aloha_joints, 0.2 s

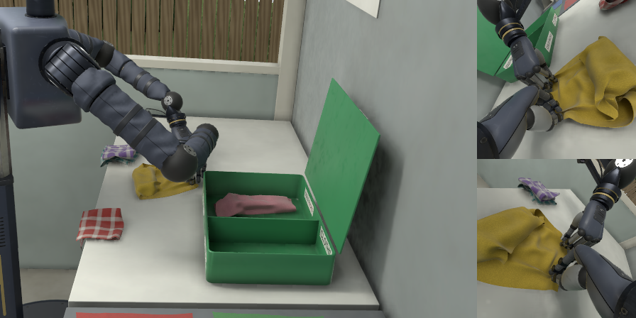R joints 44 37 -69 95 73 -52 -33, 475 -69 18, 1 -1 -100, 20 98 -1, 0, tips 12 44 124, 22 51 126, 4 59 124, -13 50 122, -27 53 109. L joints 67 32 -98 87 96 -38 -43, 492 41 18, 1 1 -100, -5 100 1, 0, tips 16 -45 124, 21 -59 125, 4 -53 126, -13 -52 122, -27 -54 109. Torso joints 746. Base. Camera -294 -1586 832, 49 78 -39, 86 -50 8
[1.165, 0.559, -1.708, 1.510, 1.670, -0.670, -0.756, 0.00, 0.016, -0.045, 0.124, 0.021, -0.059, 0.125, 0.004, -0.053, 0.126, -0.013, -0.052, 0.122, -0.027, -0.054, 0.109, 0.775, 0.644, -1.197, 1.659, 1.266, -0.906, -0.578, 0.00, 0.012, 0.044, 0.124, 0.022, 0.051, 0.126, 0.004, 0.059, 0.124, -0.013, 0.050, 0.122, -0.027, 0.053, 0.109, 0.746, 0.000, 0.000, 0.000]

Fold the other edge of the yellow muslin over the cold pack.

[1.188, 0.583, -1.720, 1.572, 1.613, -0.651, -0.704, 0.00, 0.017, -0.062, 0.116, 0.020, -0.053, 0.123, 0.005, -0.047, 0.123, -0.013, -0.053, 0.122, -0.027, -0.054, 0.109, 0.774, 0.669, -1.194, 1.720, 1.215, -0.899, -0.536, 0.00, 0.017, 0.063, 0.116, 0.020, 0.038, 0.120, 0.004, 0.057, 0.123, -0.013, 0.050, 0.122, -0.027, 0.053, 0.109, 0.746, 0.000, 0.000, 0.000]
